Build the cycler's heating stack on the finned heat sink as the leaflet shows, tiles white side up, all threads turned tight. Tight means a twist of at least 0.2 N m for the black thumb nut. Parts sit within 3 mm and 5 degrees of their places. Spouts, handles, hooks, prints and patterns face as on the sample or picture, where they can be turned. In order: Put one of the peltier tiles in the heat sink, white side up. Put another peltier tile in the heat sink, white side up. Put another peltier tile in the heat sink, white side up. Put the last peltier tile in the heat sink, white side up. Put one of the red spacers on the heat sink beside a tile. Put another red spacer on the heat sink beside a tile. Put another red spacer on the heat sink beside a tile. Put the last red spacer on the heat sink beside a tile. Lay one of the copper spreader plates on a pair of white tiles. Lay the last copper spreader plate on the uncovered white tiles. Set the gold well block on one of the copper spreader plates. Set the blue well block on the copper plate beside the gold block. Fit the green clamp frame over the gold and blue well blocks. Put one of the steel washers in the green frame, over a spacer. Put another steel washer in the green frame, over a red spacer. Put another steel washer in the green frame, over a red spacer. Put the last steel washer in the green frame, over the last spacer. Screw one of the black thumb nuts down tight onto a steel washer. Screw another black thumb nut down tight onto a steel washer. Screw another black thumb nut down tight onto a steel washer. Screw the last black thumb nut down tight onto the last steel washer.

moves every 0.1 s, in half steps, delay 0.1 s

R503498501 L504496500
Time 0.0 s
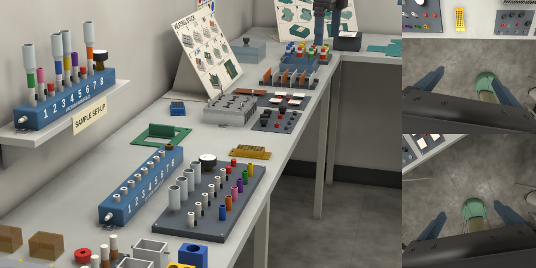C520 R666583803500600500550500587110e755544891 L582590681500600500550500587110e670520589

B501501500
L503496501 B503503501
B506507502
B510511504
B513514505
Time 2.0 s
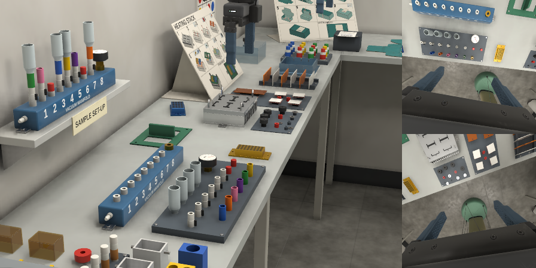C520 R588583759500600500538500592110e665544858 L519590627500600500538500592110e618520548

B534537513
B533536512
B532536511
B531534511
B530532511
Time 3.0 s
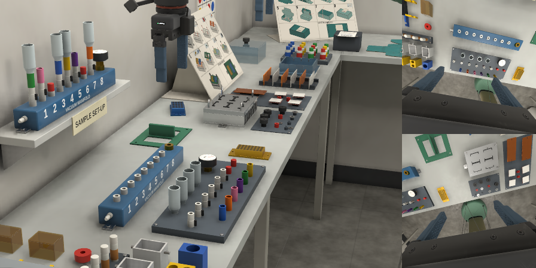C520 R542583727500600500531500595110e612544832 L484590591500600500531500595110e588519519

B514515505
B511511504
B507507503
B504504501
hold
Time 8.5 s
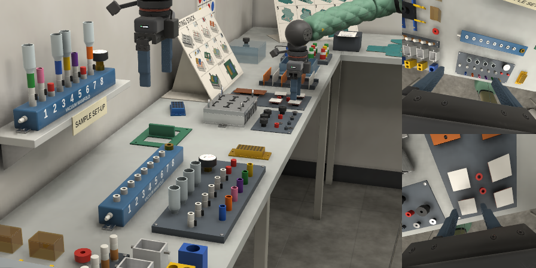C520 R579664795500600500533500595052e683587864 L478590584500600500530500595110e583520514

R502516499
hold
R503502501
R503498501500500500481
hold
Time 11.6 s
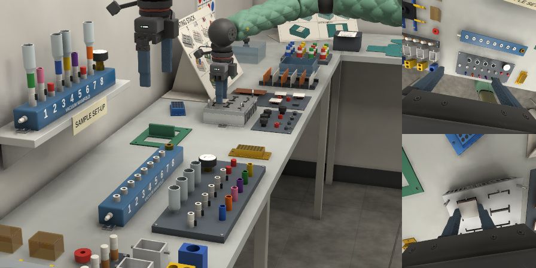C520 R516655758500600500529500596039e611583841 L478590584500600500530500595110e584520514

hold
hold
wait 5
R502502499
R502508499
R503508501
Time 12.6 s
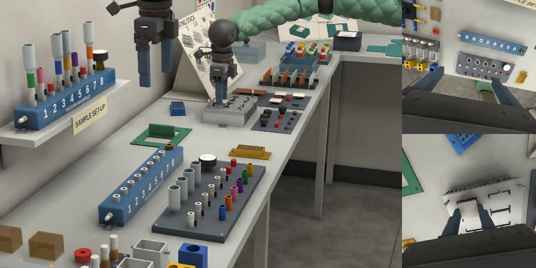C520 R516656758500600500529500596039e611584841 L478590584500600500530500595110e584520514

R503506501
R503504501
R503504501
R503502501
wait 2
R503502501500500500510
R503502501500500500508
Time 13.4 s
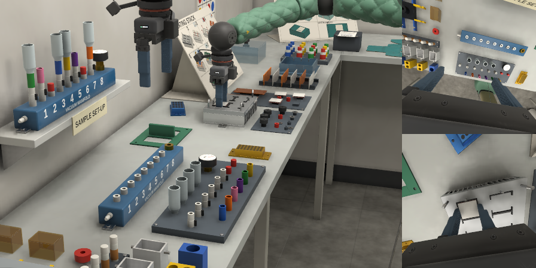C520 R516657758500600500529500596039e611585841 L478590584500600500530500595110e583520514

hold
hold
R504494503
R504482503e493492495
R513464516e506482503 Le484492513
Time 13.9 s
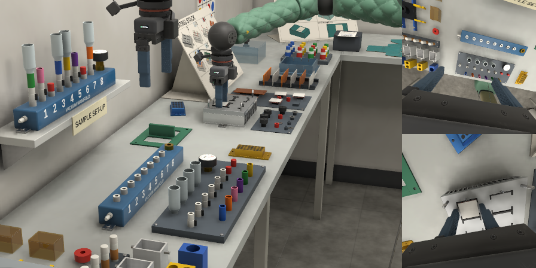C520 R516657758500600500529500596047e611584841 L478590584500600500530500595110e583519514

R533448535
R551450556500498500500
R565460574500496500500
R572478581500496500500
R574490585500496500500e588500541
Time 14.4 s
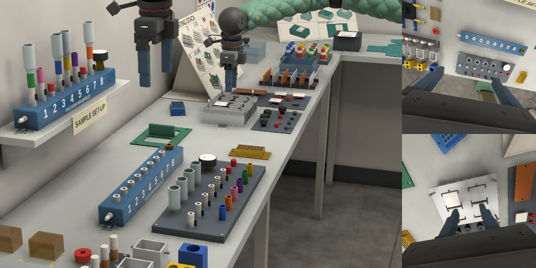C520 R528646771500600500527500596047e630580851 L478589584500600500530500595110e584519514

R573500583500496500500e591502537
R573504583500496500500e591510532
R573508583499496498500e594512530
R575512582499496498500e590508523
R574520580502496499500e591514521
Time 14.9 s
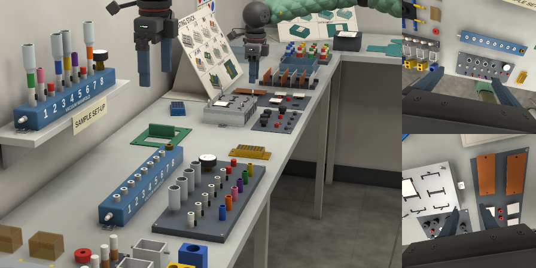C520 R547647794500600499524501597047e658581861 L478589584500600500530500595110e583519514

R573520583502496499500e594516517
R568524579500496500500e586514512
R564532572500496500500e578514505
R553532560e559510504
R539532547500498500500
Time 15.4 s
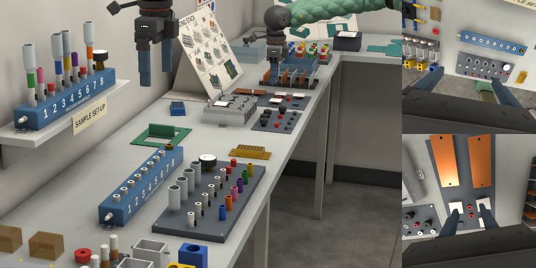C520 R565655815500600500520500598047e683584864 L478589585500600500530500595110e583520514

R525526529
R514522513
R506512503
hold
R502498499
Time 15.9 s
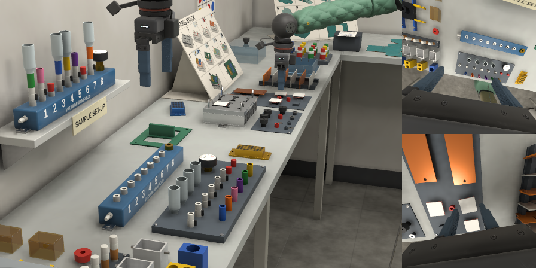C520 R570661820500600500519500598047e688586864 L478590585500600500530500595110e583519514

hold
hold
R501504497
R500510496
R501518497
R501522497
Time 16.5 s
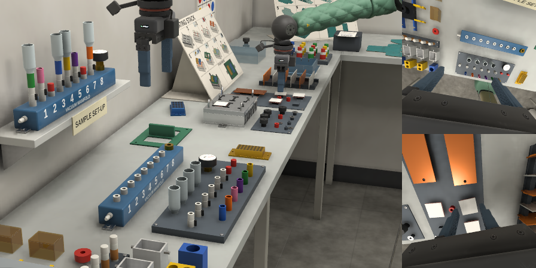C520 R570664820500600500519500598047e687586864 L478590585500600500530500595110e583519514

R502518499
R502508499
R502502499
hold
R503498501502500499486
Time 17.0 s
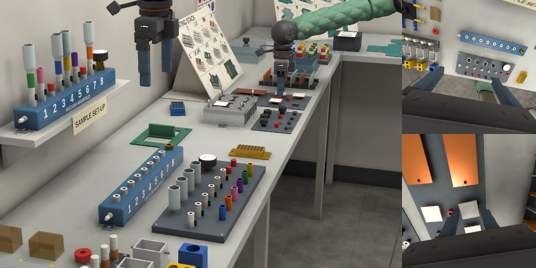C520 R570667820500600500519500598047e686587864 L478589585500600500530500595110e583519514

hold
hold
hold
R502494499
R502486499500500500493
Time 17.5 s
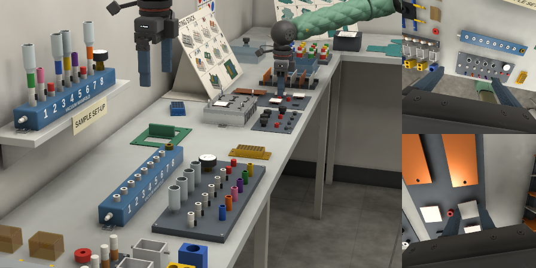C520 R570667820500600500519500598039e686587864 L478590585500600500530500595110e583519514

R498474496500500500504
R483464482
R466458466500502500500
R446462447500504500500e417488498
R433468436500504500500e399486491
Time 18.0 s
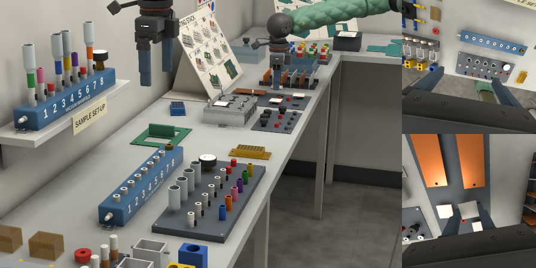C520 R562658813500600500521500598039e677585863 L478589585500600500530500595110e583519514

R429470432500504500500e396490489
R428476430498504501500e392492482
R428480430499504503500
R428482430501506502500
R427484428500506500500
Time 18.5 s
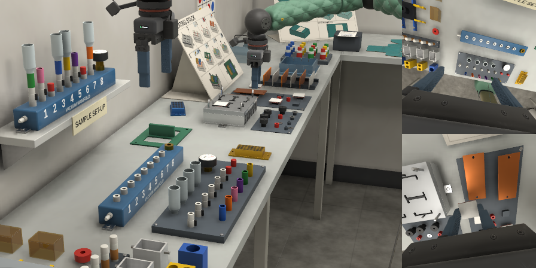C520 R542652794500600500525500597039e649582859 L478590584500600500530500595110e583519514

R429490432500504500500
R430494435499504503500e402500463
R439498442499504503500e411498462 Le485498510
R453504455
R467512468500502500500
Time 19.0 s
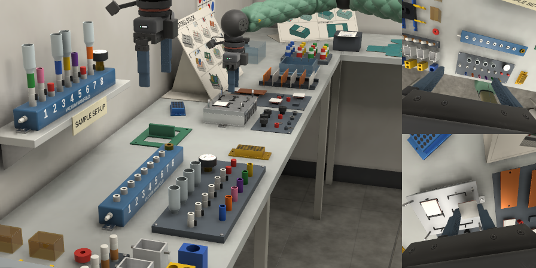C520 R524652777500600500528500596039e627582850 L478590584500600500530500595110e583520514

R481510483
R497512495
R503508501
hold
hold
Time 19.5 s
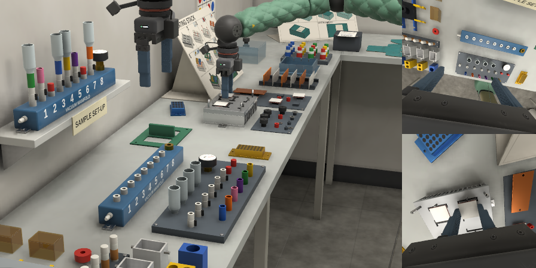C520 R521655775500600500529500596039e623583848 L478589584500600500530500595110e584520514

hold
R503500501
R504504503
R504506503
R504506503
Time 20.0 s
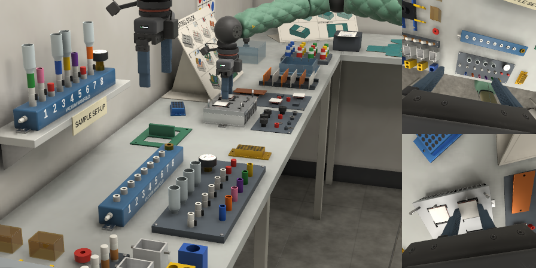C520 R521656775500600500529500596039e623584848 L478590584500600500530500595110e583520514

R503504501
R503502501
R503500501
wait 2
R503500501500500500510
R503500501500500500508
